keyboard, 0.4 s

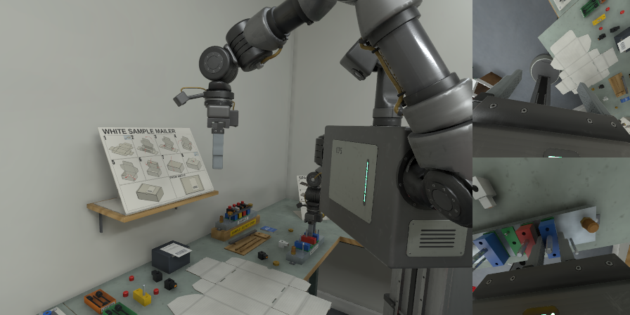R 399 545 1341, -1 100 0, 58 0 82, 25. L -41 83 630, 0 100 0, -8 0 100, 110. Camera 605, 0 12 99, 100 -3 0

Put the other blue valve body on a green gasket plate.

R> f4 w1 x6
